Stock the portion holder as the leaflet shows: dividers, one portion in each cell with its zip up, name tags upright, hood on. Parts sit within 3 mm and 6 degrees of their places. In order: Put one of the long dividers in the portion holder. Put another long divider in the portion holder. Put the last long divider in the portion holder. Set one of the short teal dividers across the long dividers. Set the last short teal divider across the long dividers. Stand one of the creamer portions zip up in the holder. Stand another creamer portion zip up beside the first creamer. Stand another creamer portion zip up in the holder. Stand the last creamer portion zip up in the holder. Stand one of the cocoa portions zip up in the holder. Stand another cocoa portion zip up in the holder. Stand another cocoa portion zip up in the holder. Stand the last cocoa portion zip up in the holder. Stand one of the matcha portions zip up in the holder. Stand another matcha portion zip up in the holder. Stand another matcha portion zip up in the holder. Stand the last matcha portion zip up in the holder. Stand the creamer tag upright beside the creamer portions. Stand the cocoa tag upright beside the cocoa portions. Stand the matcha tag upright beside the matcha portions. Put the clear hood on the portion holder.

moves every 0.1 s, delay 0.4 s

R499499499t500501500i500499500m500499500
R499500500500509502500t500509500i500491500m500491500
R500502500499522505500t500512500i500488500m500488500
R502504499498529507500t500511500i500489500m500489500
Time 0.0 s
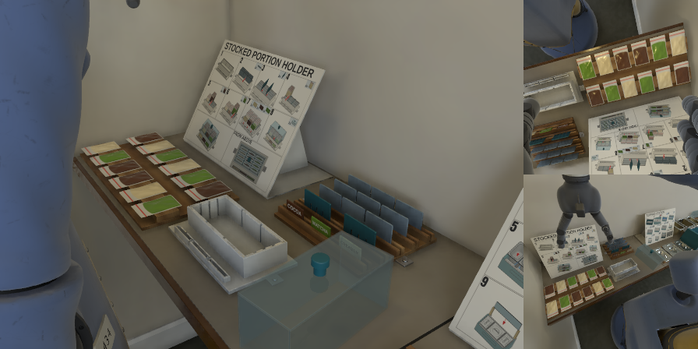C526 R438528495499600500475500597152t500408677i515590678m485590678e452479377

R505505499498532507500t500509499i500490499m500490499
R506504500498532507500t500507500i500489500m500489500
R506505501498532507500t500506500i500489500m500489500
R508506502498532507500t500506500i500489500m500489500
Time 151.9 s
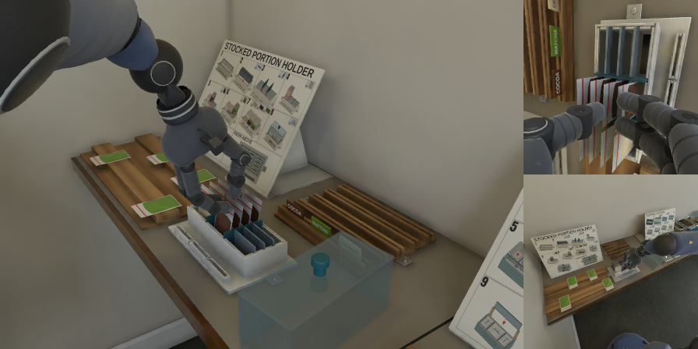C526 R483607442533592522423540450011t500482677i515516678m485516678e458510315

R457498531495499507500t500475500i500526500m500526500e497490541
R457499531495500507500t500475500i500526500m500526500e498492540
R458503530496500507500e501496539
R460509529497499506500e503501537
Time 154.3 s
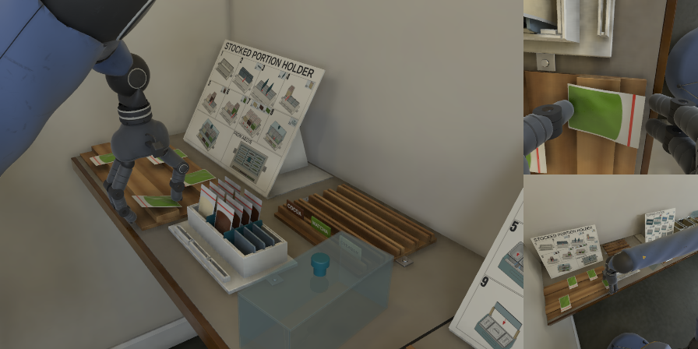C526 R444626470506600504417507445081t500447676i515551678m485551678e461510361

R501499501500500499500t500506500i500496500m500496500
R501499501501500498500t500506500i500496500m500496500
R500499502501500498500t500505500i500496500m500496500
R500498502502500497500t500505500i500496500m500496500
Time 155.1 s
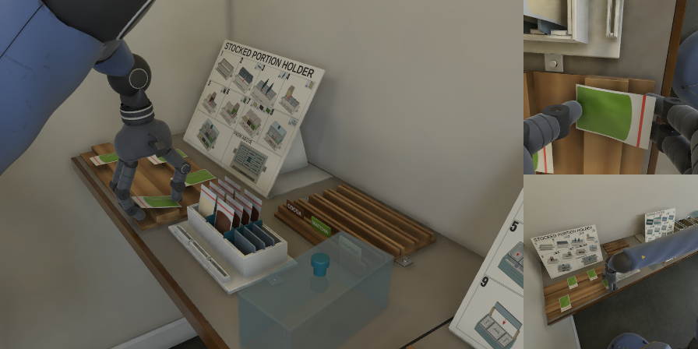C526 R446626471509599506417511445062t500457677i515542678m485542678e461510361

R491495495512500482500t500504501i500496501m500493501e482484496
R492497496510500485500t500503501i500496501m500497501
R493497496507500488500t500504500i500492500m500493500
R494499497504500492500t500505500i500495500m500495500
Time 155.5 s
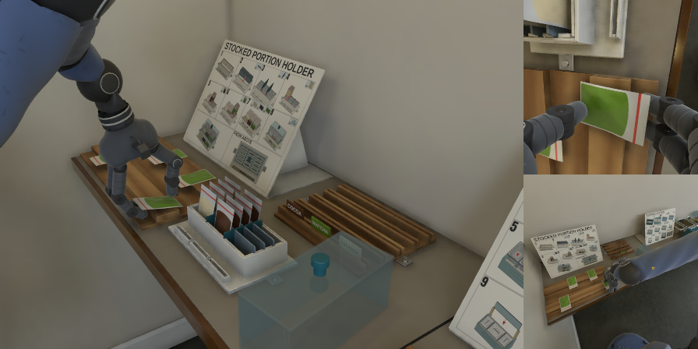C526 R444623470531593521422537449051t500464676i515537677m485537677e455503358

R495500498t500505500i500491500m500492500
R497501499t500505500i500495500m500496500
R497502498t500505500i500495500m500492500
R496502498t500505500i500495500m500495500
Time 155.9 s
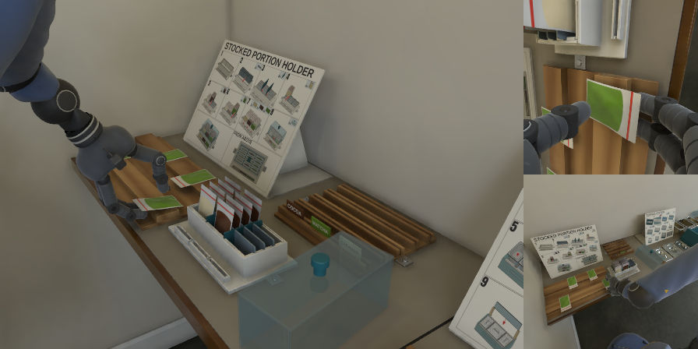C526 R442622468547583531431556455041t500468677i515531678m485531678e448498360

R496501499t500505500i500495500m500495500
R496500499t500505500i500495500m500495500
R496501499t500505500i500495500m500495500
R497501499t500505500i500495500m500495500
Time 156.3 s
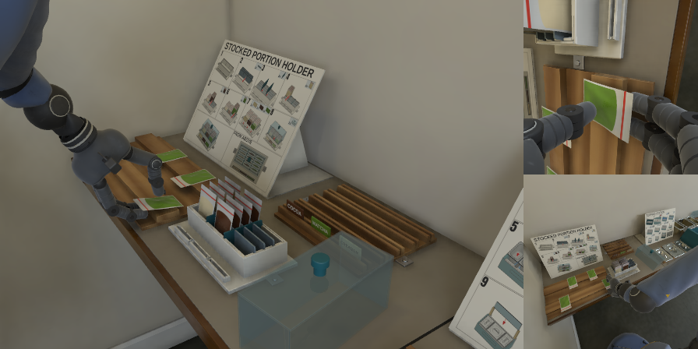C526 R441623468547583531431556455028t500474677i515525678m485524678e448498360

R497501499t500505500i500495500m500495500
R497499499t500505500i500495500m500495500
Rt500505500i500495500m500495500
R499498500t500499500i500494500m500495500
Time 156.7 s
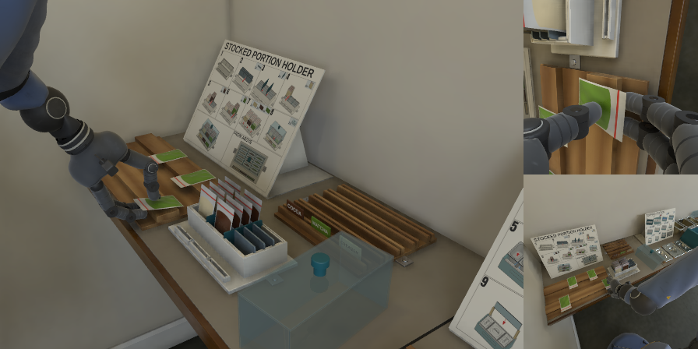C526 R440624467547583531431556455016t500480676i515519678m485519678e448498361

R499497500500500501500t500501499i500499499m500499499
R500495501499500501500t500505498i500497498m500498498
R501493502499500501500t500509497i500497498m500497498
R502490503499500501500t500509496i500496498m500495498e500499491
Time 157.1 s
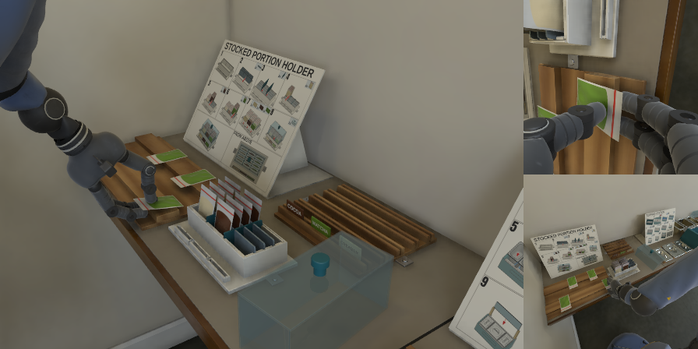C526 R439624467547583531431556455009t500483677i515514679m485515679e447498361

R504487503499500502500t500507497i500495498e500499489
R506484505499500502500t500505498
R508482507498500503500m500496499
R505476505495500507500
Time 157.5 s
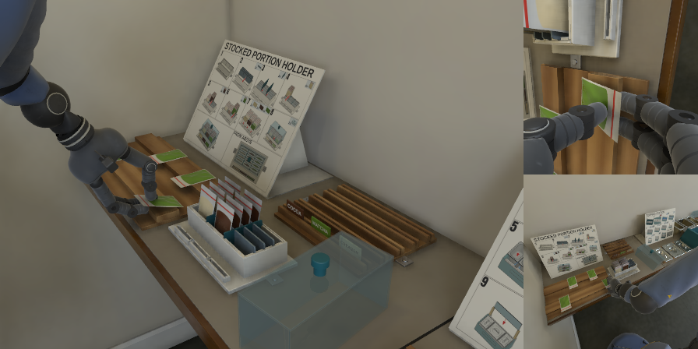C526 R440621467546584530430555454004t500486675i515513678m485513677e447497359

R502471502494500510500
R500479501496499507500
Rt500504499
hold
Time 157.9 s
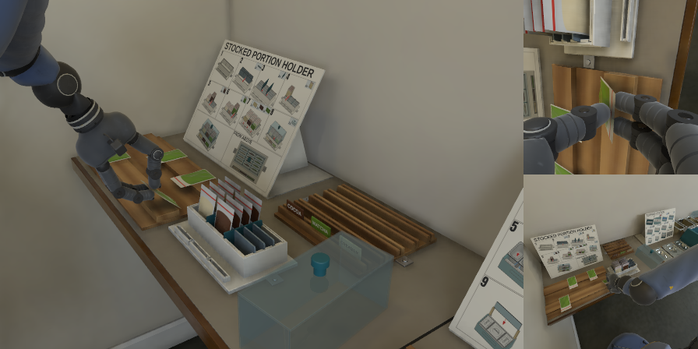C526 R443614469540588526426548452001t500488675i515511677m485511677e448497354

hold
Rm500497499
Ri500497499
R499499500t500504498
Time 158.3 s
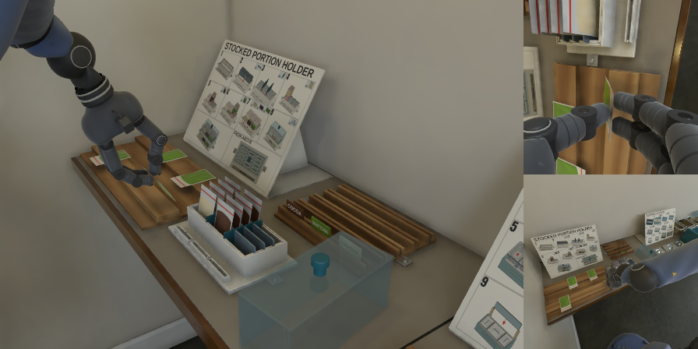C526 R443609470534591523424541450000t500488675i515511677m485511677e449498351

hold
R499499500
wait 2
R506483496496500506500e501501489
R513467493492500513500e502501482
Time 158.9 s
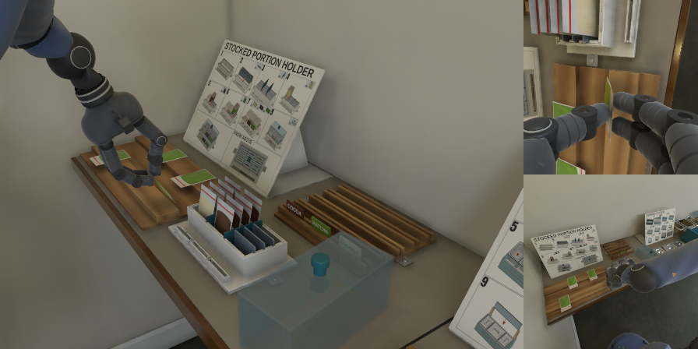C526 R443609469534591523424542450000t500488675i515511677m485511677e449498351

R517460491491501515500e502501484
R518463491491501515500e500500493
R522468490492500514500e499500496
R528474486493500512500
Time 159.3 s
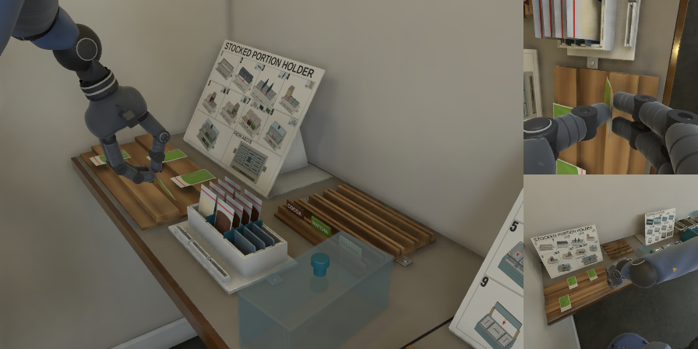C526 R446602468526595518421532448000t500488675i515511677m485511677e449498347

R535484480494500509500i500497500e499500495
R540493476496500506500e491493493
R542498475497500505500e490493493
R542498475497500504500i500497499
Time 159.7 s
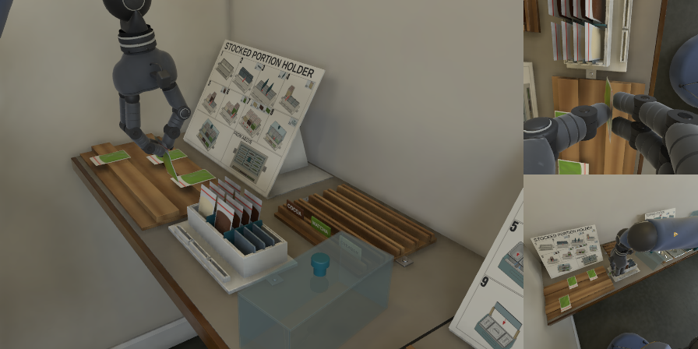C526 R456589462506600507416509446000t500488675i515511677m485511677e449498344

R543499475497500504500m500496499
R543499475496500504500
R542498475496500504500
R541497476496500503500t500505499i500497499m500497499e498497515
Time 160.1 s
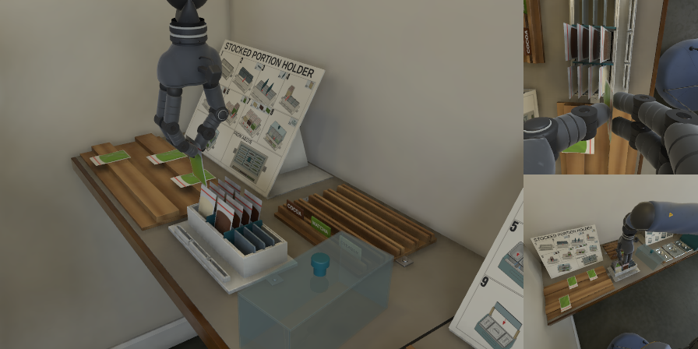C526 R474587451496600502416498446000t500488675i515511677m485511677e446496340

R540500476497500503500e499498518
R535506479497500503500t500505498
R521519488
R507527496t500506498i500495499m500496499
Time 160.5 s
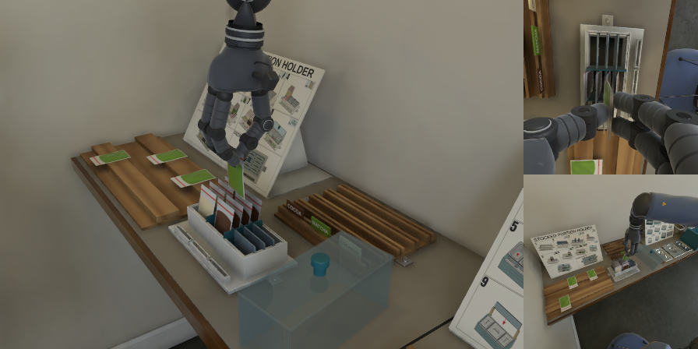C526 R493587440489599497417489446000t500488675i515510677m485510677e446496343

R500520499499500499500
hold
hold
hold
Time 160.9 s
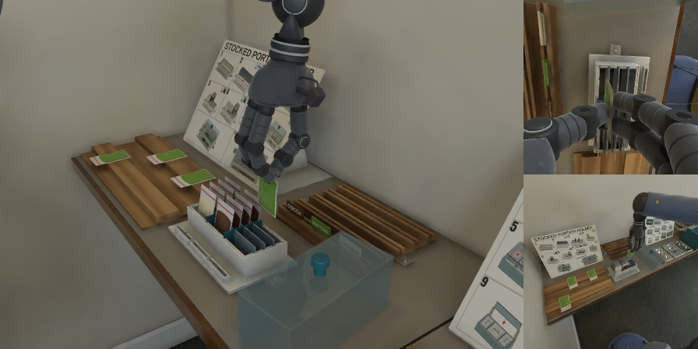C526 R503594434485599495417485446000t500488676i515510677m485510677e451499345

R499505500498500499500
R499512501497500499500
R498514503498500499500
R498513503
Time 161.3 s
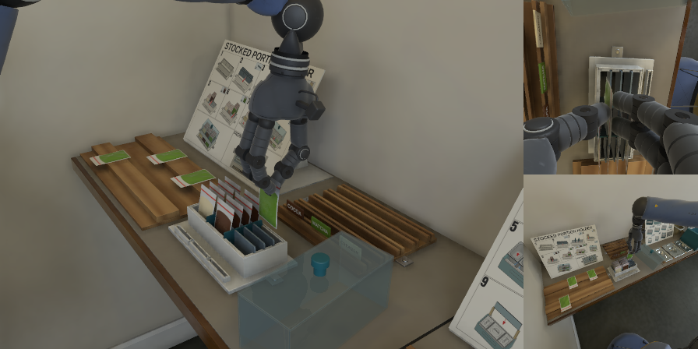C526 R503596434486599494417485446000t500488676i515510678m485510677e451500345

R498514501
R499518500
R499520500e511510497
R499519500e510509498
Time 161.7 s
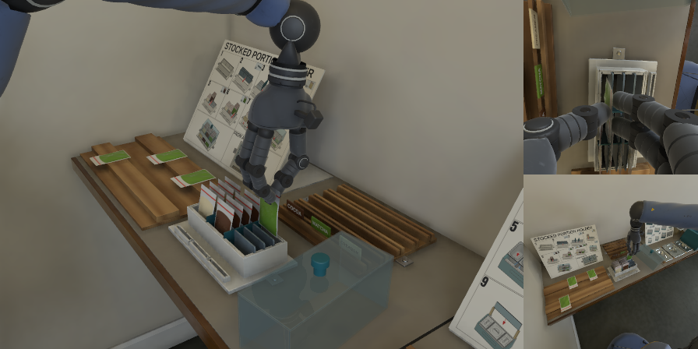C526 R503602435487599491417485447000t500488676i515510678m485510677e454502346

R498510500e508506499
hold
hold
hold
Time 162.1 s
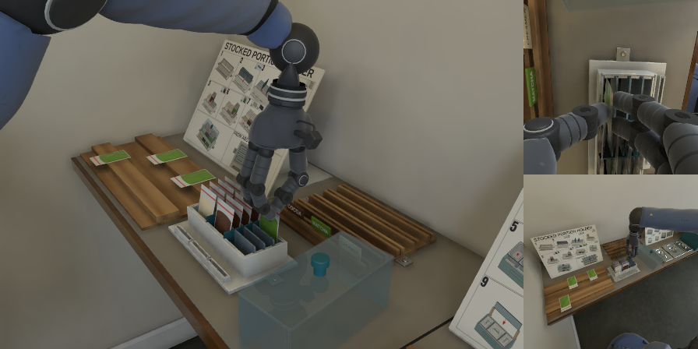C526 R503611435487599491417484447000t500488676i515510678m485510677e458505345

R499499501
hold
Rt500503499i500497499m500497499
Rt500501500i500499500m500499500
Rt500498500i500502500m500502500
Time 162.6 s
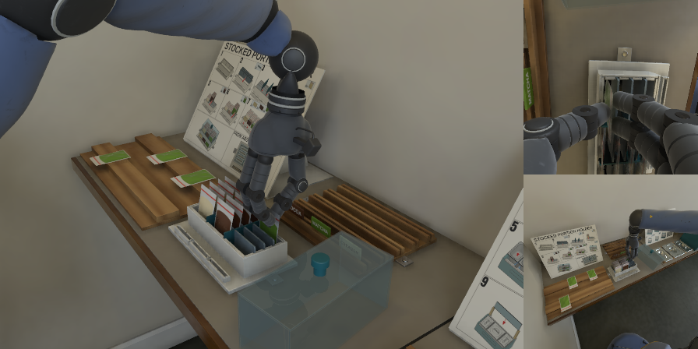C526 R503612435487599492417485447000t500488676i515510678m485510677e458506344

Rt500497500i500503500m500503500
Rt500496500i500504500m500504500
Ri500504500m500504500
Rt500497500i500504500
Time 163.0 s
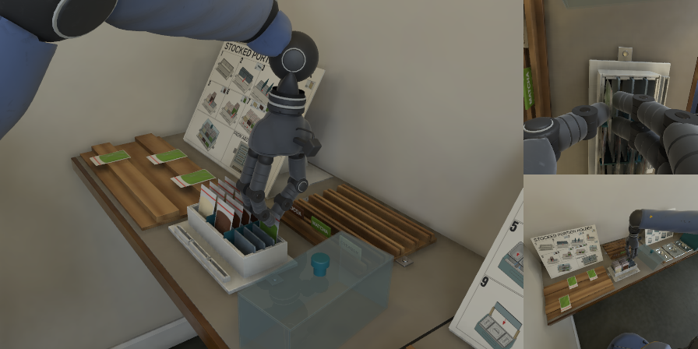C526 R503612435487599492417485447001t500487677i515511678m485511678e458506344

hold
Rm500501500
hold
R499497500
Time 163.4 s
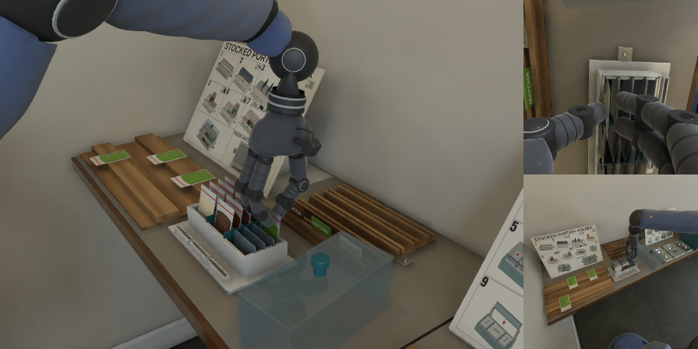C526 R503612435487599492417485447010t500483677i515515678m485515678e458506344

R499494500
R499487501501500498500
R499477501503499495500
R490477509504499494500t500491500i500508500m500509500
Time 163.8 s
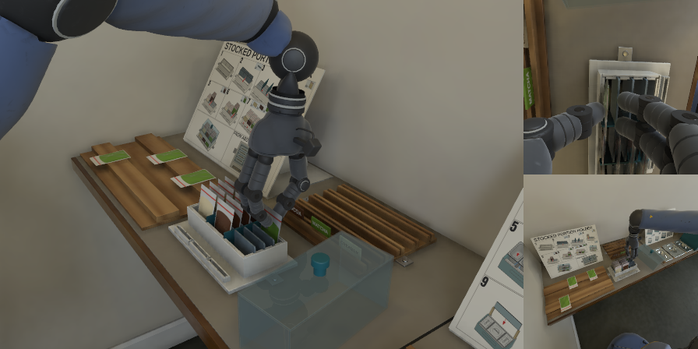C526 R503612435487599492417485447012t500482677i515517678m485516678e458506344

R474487523503499495500t500483500i500517500m500517500
R464496534502500497500t500476500i500524500m500524500
R461499538501500497500t500474500i500527500m500527500e499499515
R461499537502500498500t500480500i500521500m500521500e498498517
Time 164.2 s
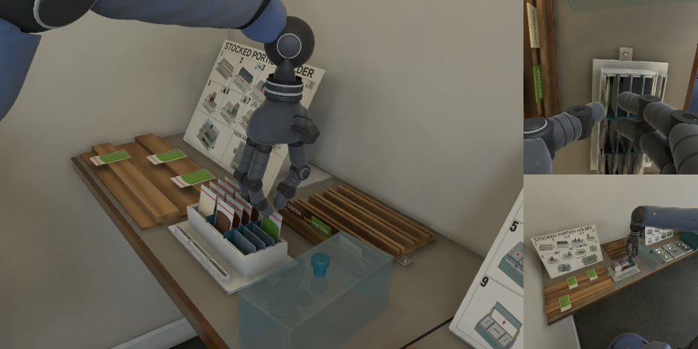C526 R502604436493600496417491446015t500481677i515518678m485517678e455503341

R461498537502500498500
R461499536502499498500
R461499536503499498500
R462500536503500498500e498500521
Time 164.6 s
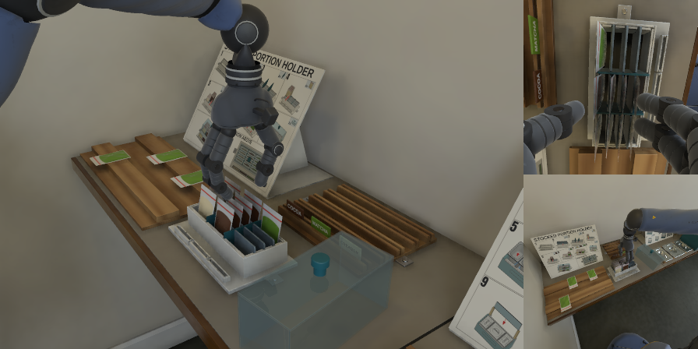C526 R486604452498600498416497445071t500452677i515546678m485546678e454502347

R463501535502500498500
R463503535
R464506534501500500500
R465507533501500500500e498503529
